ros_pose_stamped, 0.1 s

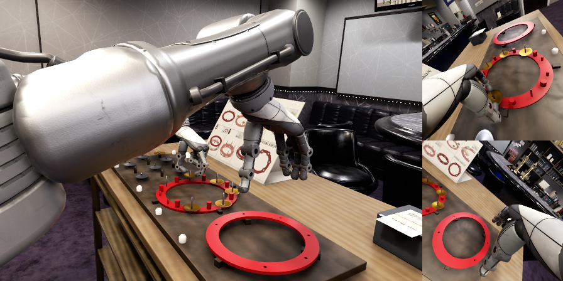R 602 -385 191, 0 0 -100, 98 17 0, 104, tips 9 -10 133, 25 112 135, 7 113 135, -11 113 131. L 643 47 44, -11 -8 -99, -57 82 0, 18, tips 16 -27 122, 17 -74 124, 7 -48 67, -11 -47 60. Camera 283 -794 376, 44 87 -24, 89 -45 3
right_pose: {position: {x: 0.6022, y: -0.3848, z: 0.1909}, orientation: {x: 0.643, y: 0.766, z: 0.002, w: 0.002}}
right_gripper: {position: 0.1037}
right_thumb: {thumb_x: 0.0088, thumb_y: -0.0100, thumb_z: 0.1331}
right_index: {index_x: 0.0249, index_y: 0.1122, index_z: 0.1349}
right_middle: {middle_x: 0.0065, middle_y: 0.1127, middle_z: 0.1353}
right_ring: {ring_x: -0.0114, ring_y: 0.1131, ring_z: 0.1313}
left_pose: {position: {x: 0.6428, y: 0.0472, z: 0.0443}, orientation: {x: 0.298, y: -0.952, z: 0.021, w: 0.066}}
left_gripper: {position: 0.0178}
left_thumb: {thumb_x: 0.0158, thumb_y: -0.0272, thumb_z: 0.1224}
left_index: {index_x: 0.0174, index_y: -0.0744, index_z: 0.1236}
left_middle: {middle_x: 0.0068, middle_y: -0.0480, middle_z: 0.0674}
left_ring: {ring_x: -0.0110, ring_y: -0.0471, ring_z: 0.0599}

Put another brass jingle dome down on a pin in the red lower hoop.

right_pose: {position: {x: 0.6021, y: -0.3849, z: 0.1909}, orientation: {x: 0.643, y: 0.766, z: 0.002, w: 0.001}}
left_pose: {position: {x: 0.6424, y: 0.0468, z: 0.0387}, orientation: {x: 0.298, y: -0.952, z: 0.021, w: 0.066}}
left_gripper: {position: 0.0024}
left_thumb: {thumb_x: 0.0167, thumb_y: -0.0335, thumb_z: 0.1206}
left_index: {index_x: 0.0183, index_y: -0.0683, index_z: 0.1218}
left_middle: {middle_x: 0.0068, middle_y: -0.0476, middle_z: 0.0681}
left_ring: {ring_x: -0.0110, ring_y: -0.0472, ring_z: 0.0599}
